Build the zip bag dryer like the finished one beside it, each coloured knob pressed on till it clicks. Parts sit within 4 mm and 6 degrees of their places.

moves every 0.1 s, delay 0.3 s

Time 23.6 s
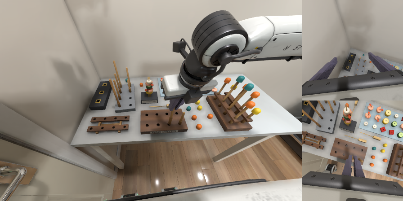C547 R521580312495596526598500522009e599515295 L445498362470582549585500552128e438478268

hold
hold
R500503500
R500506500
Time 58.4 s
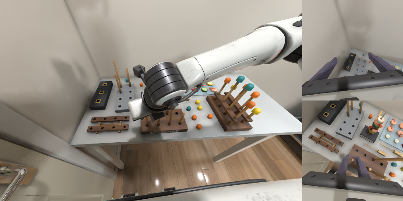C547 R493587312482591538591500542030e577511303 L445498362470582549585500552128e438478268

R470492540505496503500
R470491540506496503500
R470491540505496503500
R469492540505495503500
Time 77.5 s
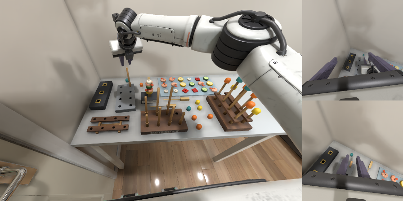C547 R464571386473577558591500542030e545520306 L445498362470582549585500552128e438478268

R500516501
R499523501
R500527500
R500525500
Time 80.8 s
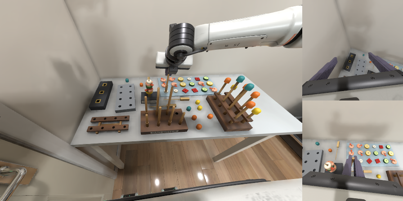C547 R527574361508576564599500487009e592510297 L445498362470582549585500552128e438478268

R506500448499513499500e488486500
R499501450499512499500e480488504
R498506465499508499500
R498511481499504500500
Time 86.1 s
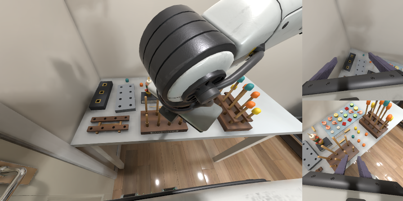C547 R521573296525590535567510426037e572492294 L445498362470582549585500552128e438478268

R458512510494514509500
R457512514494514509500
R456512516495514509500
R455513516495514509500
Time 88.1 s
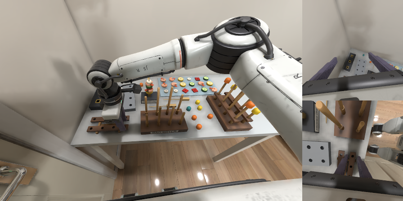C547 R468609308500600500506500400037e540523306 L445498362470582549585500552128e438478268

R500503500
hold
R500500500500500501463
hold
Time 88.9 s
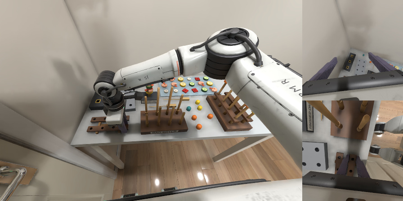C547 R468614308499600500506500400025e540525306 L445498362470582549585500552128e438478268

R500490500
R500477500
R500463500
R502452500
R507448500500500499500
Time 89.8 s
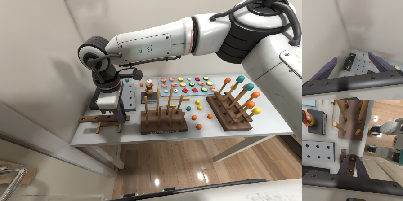C547 R471587308500600501506501400025e546512304 L445498362470582549585500552128e438478268

R548480502e547488495
R551486502e549492493
R552490502500499499500e550498491
R553491503e549501488
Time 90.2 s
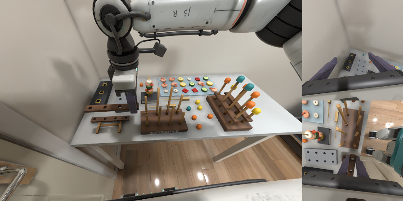C547 R490574309499600501506501400025e565505302 L445498362470582549585500552128e438478268

R553491503e549503485
R553491502e547505483
R551492502499499499500e544507481
R543501502e536510483
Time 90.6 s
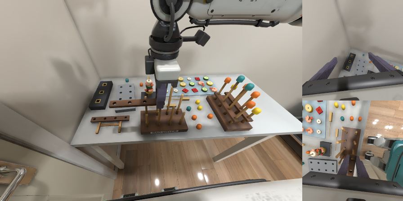C547 R513569310499600501507501400025e587505297 L445498362470582549585500552128e438478268

R533511502e527512487
R520517502
R508518501
R501512500
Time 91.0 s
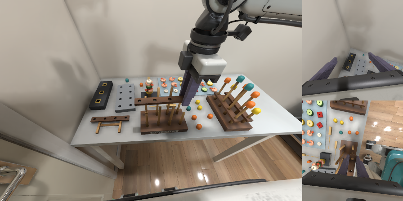C547 R532570311499600501508501400025e604509290 L445498362470582549585500552128e438478268

hold
hold
hold
R500502500500501501500
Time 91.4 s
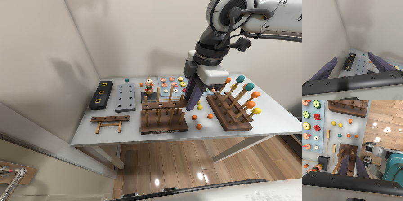C547 R534575311500600501508500400025e606512289 L445498362470582549585500552128e438478268

R500505500501502502500
R500508500
R500511500
R499517500500501500500
R499521500500502500500
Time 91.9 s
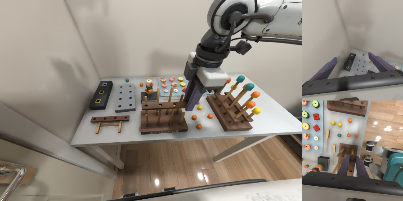C547 R534577311499600501506501400025e607513289 L445498362470582549585500552128e438478268

R500520500500502500500
R500516500500502501500
R500512500
R500512500
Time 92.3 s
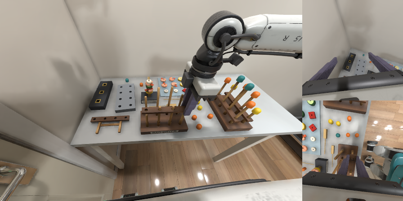C547 R534585311499600501504501400025e607516290 L445498362470582549585500552128e438478268

R500518500e499504502
R500525500500499499500
R501526500500498499500
R501524500500498499500
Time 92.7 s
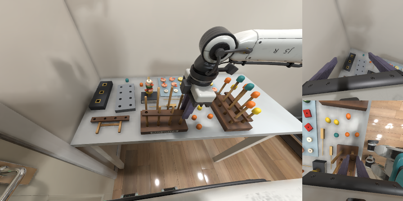C547 R534592311497600501503502400026e608519290 L445498362470582549585500552128e438478268

R500523499
R499522499
R500518499
hold
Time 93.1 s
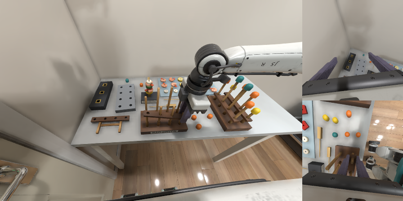C547 R534599312498600503505503400026e608522292 L445498362470582549585500552128e438478268

hold
hold
R501508499499500499500
R501505499499500498500
R502500499500500496500
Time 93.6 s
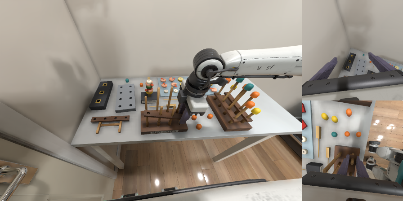C547 R534600312498600503505503400025e607523292 L445498362470582549585500552128e438478268

R502496500500500496500
R502492501501500496500
R501492501501500497510
R500495500
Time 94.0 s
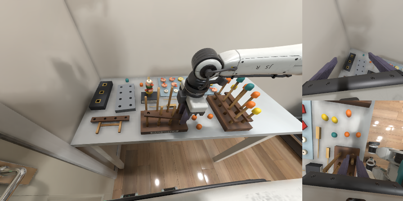C547 R534600311502600502505502400025e606522293 L445498362470582549585500552128e438478268

hold
hold
hold
hold
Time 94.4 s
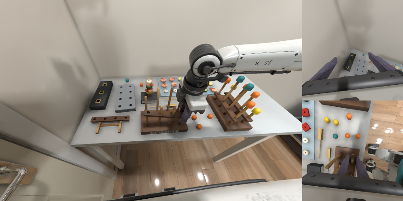C547 R534597311504600503505503400035e604520294 L445498362470582549585500552128e438478268

hold
R500500500500500502500
R500499500499500506500
R499498500498499511500
R499497500498498514500
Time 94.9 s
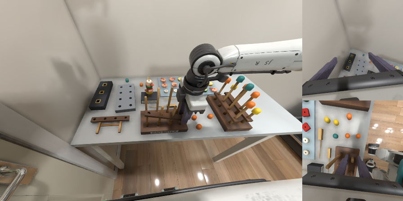C547 R535597311503600503505503400035e605521293 L445498362470582549585500552128e438478268

R499497500498499512500
R499498500499500508500
R499499501499500504500
R500500500
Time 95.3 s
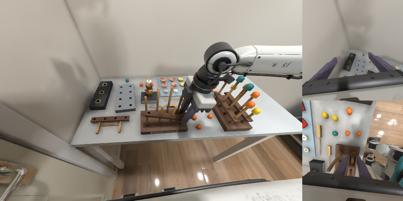C547 R534596311485599500506501400035e614525286 L445498362470582549585500552128e438478268

R500500500500500500500
hold
R500501500
R500504499500500503500
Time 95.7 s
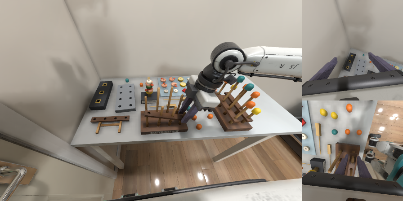C547 R534596312482598499506500400035e616526285 L445498362470582549585500552128e438478268

R499508498499500505500
R499509498499501506500
R499508499500501506500
R500505499
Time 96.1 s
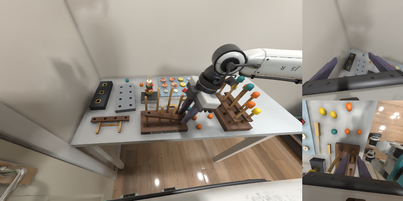C547 R534598311478598499506500400035e618528283 L445498362470582549585500552128e438478268

hold
hold
R500500500500500500465
hold
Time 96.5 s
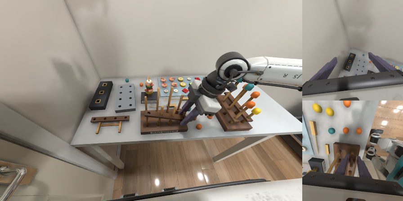C547 R534600311473596499505501400035e620530281 L445498362470582549585500552128e438478268

hold
hold
R500499500
R500496500500500498500e495494504
R500492500500499495500e490489509
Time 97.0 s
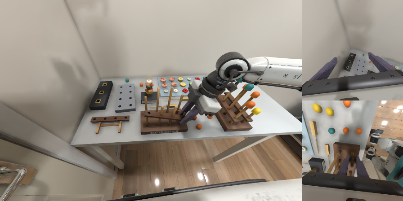C547 R534600311473596499505501400026e620530280 L445498362470582549585500552128e438478268

R500489500500499493500
R499488500501499492500
R499488500501499491500
R500487501501499492500
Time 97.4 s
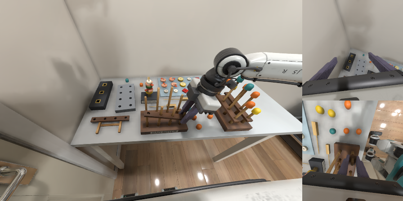C547 R534597311479598499506500400025e617526283 L445498362470582549585500552128e438478268

R500488501500500493500
R500491500500500494500
R500495500
hold
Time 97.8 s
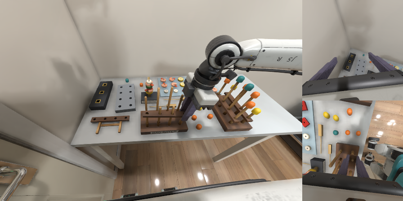C547 R534592311492600500507500400025e611521289 L445498362470582549585500552128e438478268

R500500500500500500500
hold
hold
R502501501500500499500
R503502502500500498500
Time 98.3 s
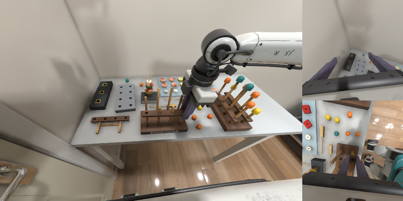C547 R534590311495600500508500400025e609520290 L445498362470582549585500552128e438478268

R502503501500500496500
R501504501501500496500
R500502500501500498500
hold
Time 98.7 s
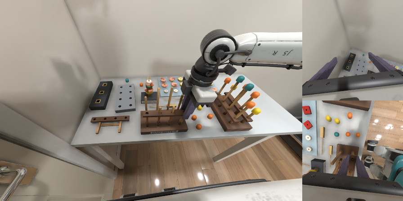C547 R534591311497600500508500400025e608519291 L445498362470582549585500552128e438478268

R500500500
hold
R500501500
R499509500
